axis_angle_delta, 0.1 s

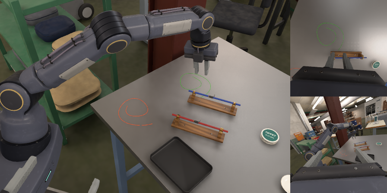R 379 -71 1158, -3 100 -9, 98 1 -20, 110. L 576 559 943, 17 7 -98, 98 -14 16, 26. Camera 582 -256 1595, -19 68 -71, 96 27 0

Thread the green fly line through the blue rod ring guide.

right position: 0.0 0.0 0.0; rotation: 0.52 -0.66 0.54 0.1
left position: 2.3 1.0 -1.6; rotation: 0.76 0.29 -0.58 8.6; gripper: 2.3
